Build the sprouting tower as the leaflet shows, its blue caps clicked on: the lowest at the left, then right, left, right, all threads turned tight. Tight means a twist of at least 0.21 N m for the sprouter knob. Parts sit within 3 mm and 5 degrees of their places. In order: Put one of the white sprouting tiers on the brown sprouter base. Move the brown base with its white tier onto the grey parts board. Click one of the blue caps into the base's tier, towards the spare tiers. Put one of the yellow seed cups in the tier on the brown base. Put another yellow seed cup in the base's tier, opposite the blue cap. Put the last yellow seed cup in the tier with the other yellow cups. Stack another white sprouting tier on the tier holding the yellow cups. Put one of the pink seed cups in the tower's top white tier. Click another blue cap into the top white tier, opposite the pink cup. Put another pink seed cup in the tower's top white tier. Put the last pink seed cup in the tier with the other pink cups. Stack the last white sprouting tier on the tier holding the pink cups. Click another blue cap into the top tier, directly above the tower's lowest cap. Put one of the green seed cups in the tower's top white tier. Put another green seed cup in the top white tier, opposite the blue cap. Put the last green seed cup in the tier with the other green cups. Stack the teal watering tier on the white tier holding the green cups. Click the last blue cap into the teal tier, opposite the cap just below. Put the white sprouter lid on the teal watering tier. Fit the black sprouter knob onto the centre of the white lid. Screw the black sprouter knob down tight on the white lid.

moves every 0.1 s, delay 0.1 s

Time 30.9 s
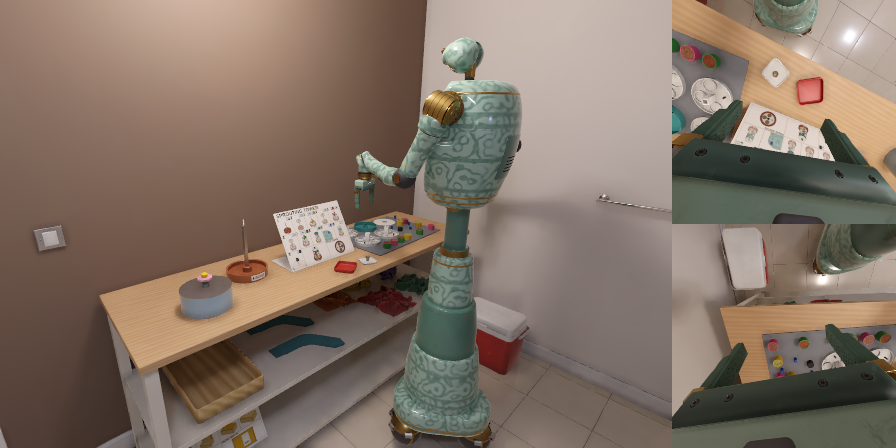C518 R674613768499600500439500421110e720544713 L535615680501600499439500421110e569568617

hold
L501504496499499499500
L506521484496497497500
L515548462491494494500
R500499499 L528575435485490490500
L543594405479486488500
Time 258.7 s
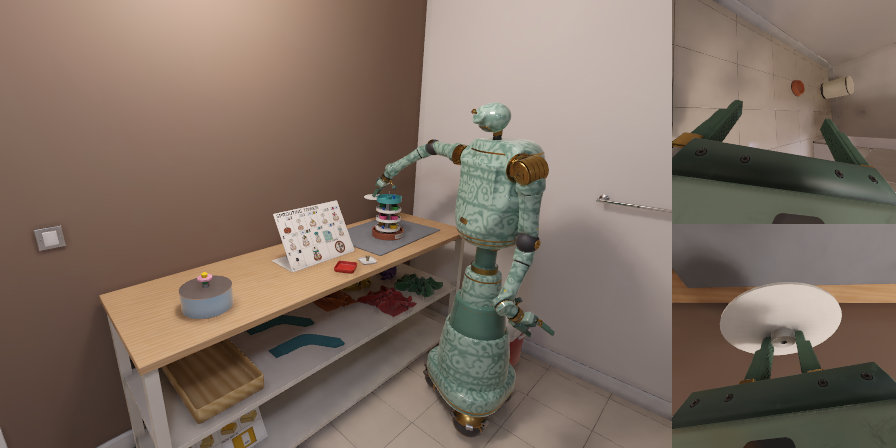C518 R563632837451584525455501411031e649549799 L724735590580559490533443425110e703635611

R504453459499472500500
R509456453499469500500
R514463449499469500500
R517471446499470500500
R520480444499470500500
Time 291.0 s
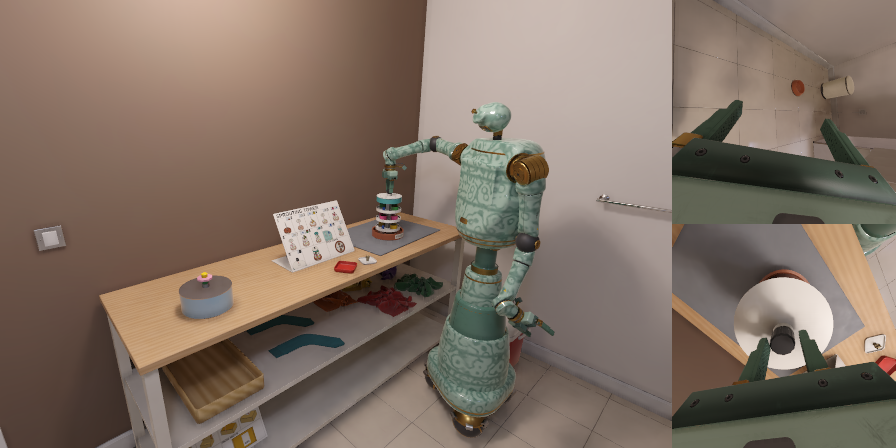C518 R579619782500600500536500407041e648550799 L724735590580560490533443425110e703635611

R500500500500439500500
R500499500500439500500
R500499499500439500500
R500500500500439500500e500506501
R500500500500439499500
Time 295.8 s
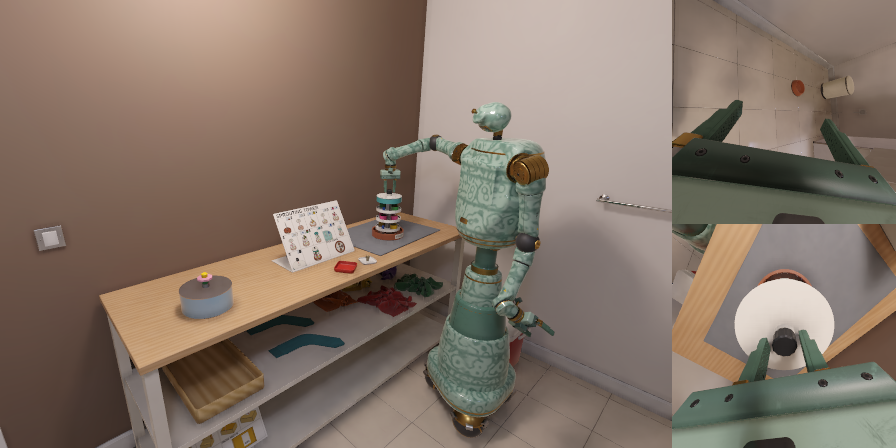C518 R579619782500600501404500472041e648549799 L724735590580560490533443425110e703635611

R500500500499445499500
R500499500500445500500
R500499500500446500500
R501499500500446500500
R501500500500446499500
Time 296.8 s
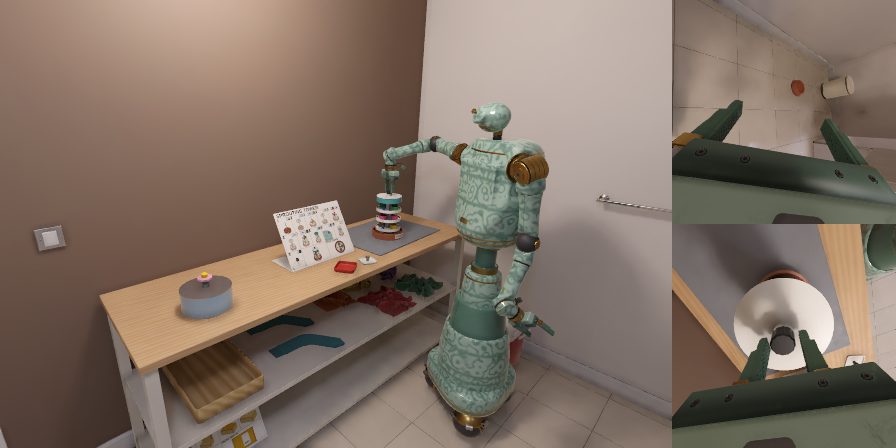C518 R580619782500600500559500419041e648551799 L724735590580560490533443425110e703635611

R500500500500452499460
R500500500500483500500
R500500500500515500500e502502501
R501499499500532500500
R501499499500533501500
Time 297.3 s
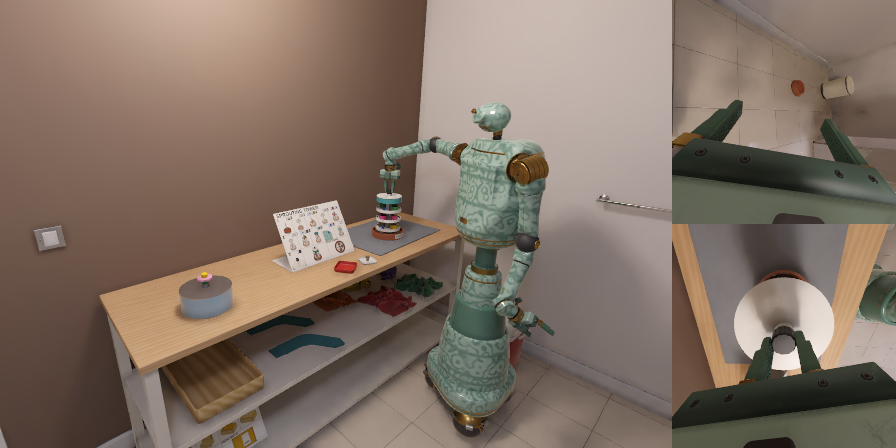C518 R579619782500600500578500437031e648552799 L724735590580559490533443425110e702635611

R501499499500522500500
hold
hold
hold
R501499499500512500500
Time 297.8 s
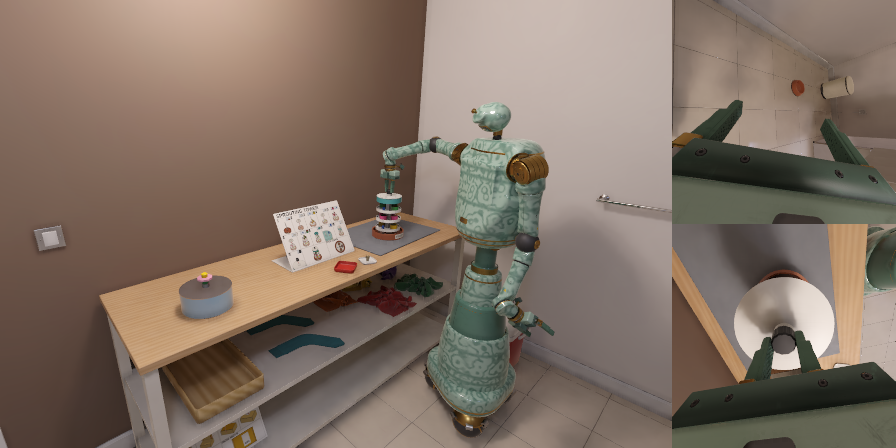C518 R579619782500600500564500423031e648551799 L724735590580559490533443425110e702635611

R501499499500523500500
R501499499501528500500
R502499499501528500500
R502499499501529500500
R502499499500529501500
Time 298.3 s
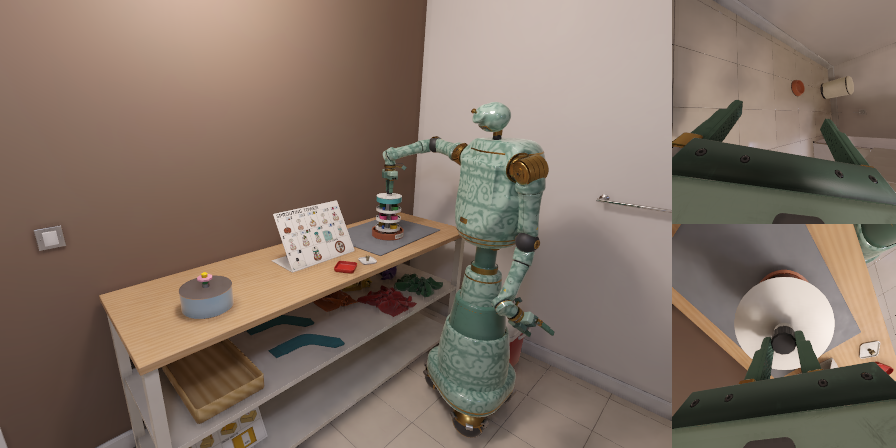C518 R579619782500600500522500403031e648551799 L724735590580559490533443425110e702635611

R502499499500529501500
R502499498500528500500
R502499498500521499500
R502499498500515499500
R501499498500511500500
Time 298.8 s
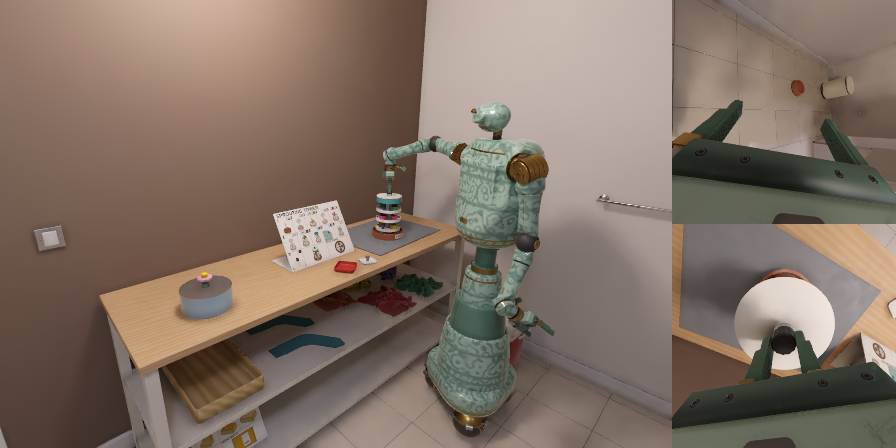C518 R579619782500600500482500402031e648550799 L724735590580559490533443425110e702635611

R500499499500496500500
hold
hold
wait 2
R500499499500503500500
R500499499500505500500
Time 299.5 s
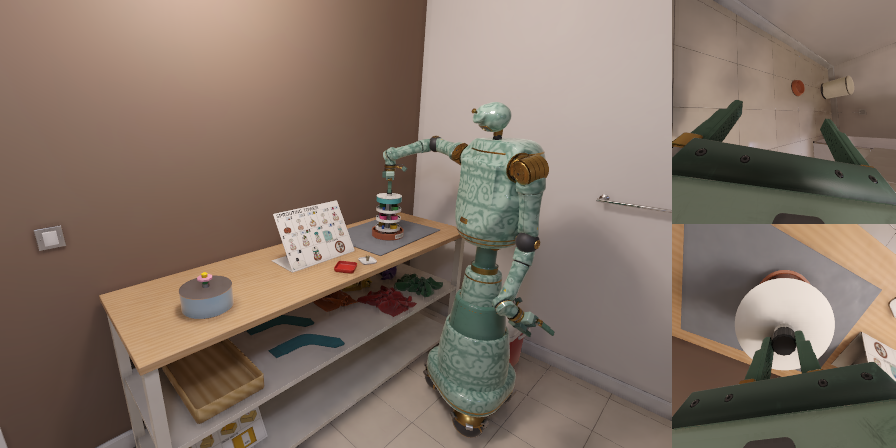C518 R580619782500600500484500401031e648550799 L724735590580560490533443425110e702635611

R500499499500505500500
hold
hold
R500499499500503500500
R500499499500504500500
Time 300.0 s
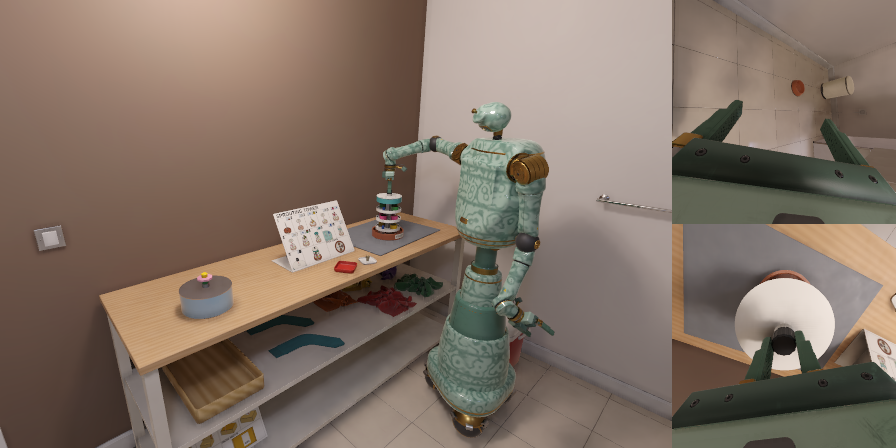C518 R580619782500600500480500402031e648550799 L724735590580560490533443425110e702635611

hold
hold
R500499499500502501511
hold
R500499499500501500500
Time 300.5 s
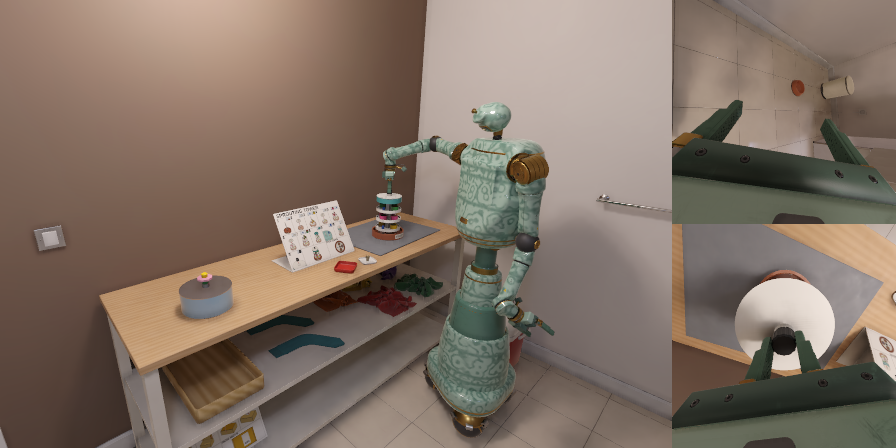C518 R580619782500600500477500403031e648550799 L724735590580560490533443425110e702635611

hold
R500498501
R500488500
R500477496
R502474481
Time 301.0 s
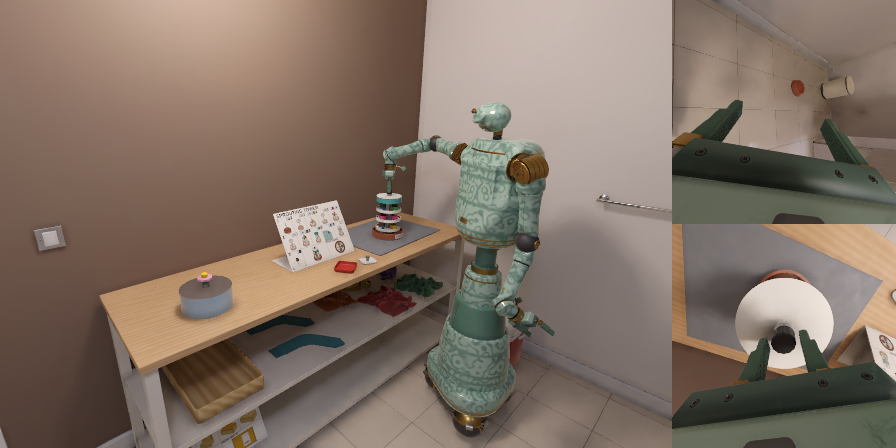C518 R579617782500600500477500403042e649549799 L724735590580560490533443425110e702635611

R504478465500500500538
R505484452
R506488445
R506492445
R505495449
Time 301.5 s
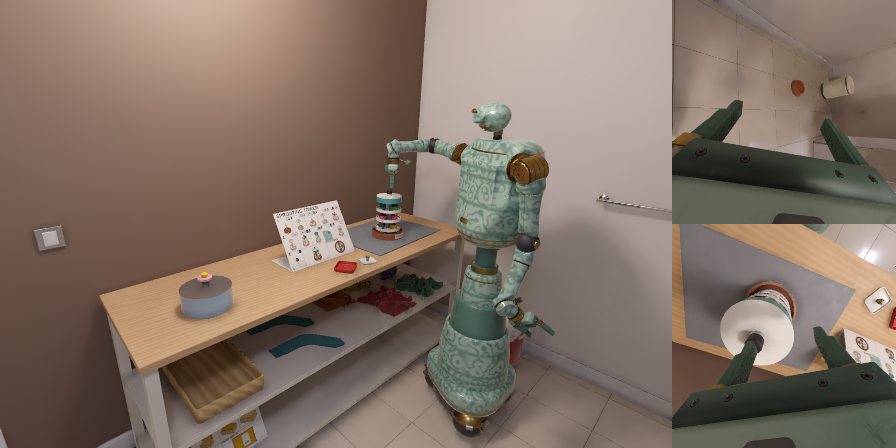C518 R581606763500600501477501403080e644555798 L724735590580560490533443425110e702635611

R504497452499500500500
R504498454
R504499462
R503500472
R502501486
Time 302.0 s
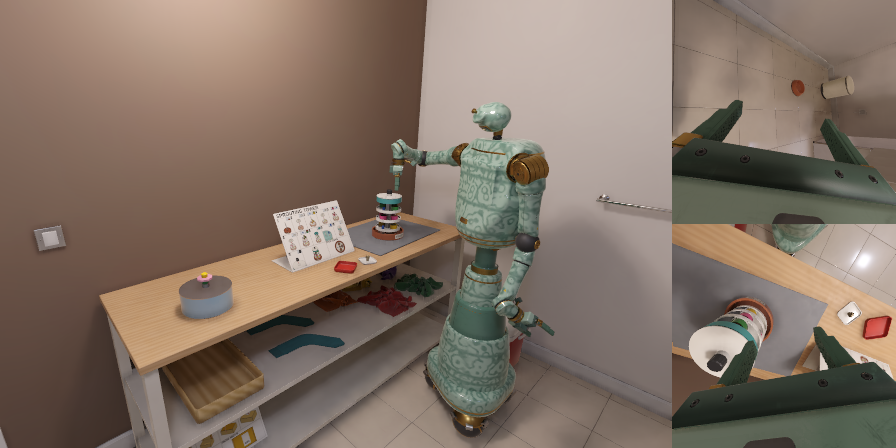C518 R584605737500600500477500403080e627572790 L724735590580560490533443425110e702635611

hold
R501500500
hold
hold
hold
